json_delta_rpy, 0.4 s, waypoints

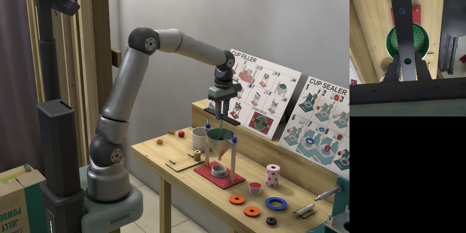R 546 -10 271, -1 0 -100, -100 -1 1, 26. Camera -679 -1346 1075, 55 73 -41, 80 -60 0

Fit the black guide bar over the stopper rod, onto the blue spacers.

{"arm": {"position": {"x": 0.0, "y": -0.2, "z": -11.0}, "grip": 0.14}}
